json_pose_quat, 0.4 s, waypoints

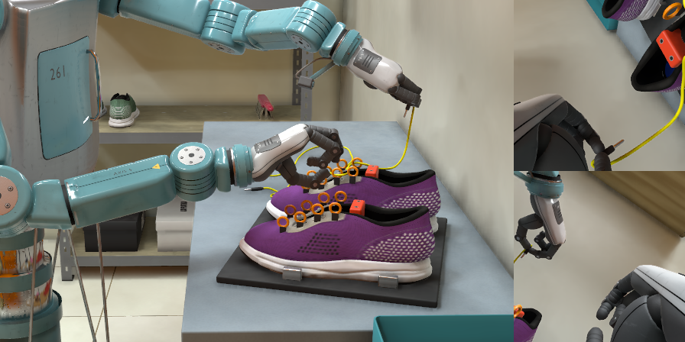R 647 -122 150, 77 39 -51, 53 8 85, 4, tips 17 33 107, 18 61 108, 6 43 74. L 747 93 213, 62 52 -59, -65 76 -1, 0, tips 18 -37 106, 19 -53 108, 6 -44 63. Base. Camera 839 -1374 555, -23 92 -31, 97 25 1
{"right": {"position": [0.647, -0.122, 0.150], "rotation": [0.223, 0.516, 0.700, 0.440], "gripper": 0.004, "thumb": [0.017, 0.033, 0.107], "index": [0.018, 0.061, 0.108], "middle": [0.006, 0.043, 0.074]}, "left": {"position": [0.747, 0.093, 0.213], "rotation": [0.427, -0.310, 0.835, 0.154], "gripper": 0.000, "thumb": [0.018, -0.037, 0.106], "index": [0.019, -0.053, 0.108], "middle": [0.006, -0.044, 0.063]}, "base": [0.000, 0.000, 0.000]}

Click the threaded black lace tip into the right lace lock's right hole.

{"right": {"gripper": 0.005}, "left": {"position": [0.720, 0.045, 0.178], "rotation": [0.566, -0.193, 0.790, 0.136], "thumb": [0.019, -0.047, 0.101], "index": [0.022, -0.042, 0.101], "middle": [0.006, -0.045, 0.064]}}
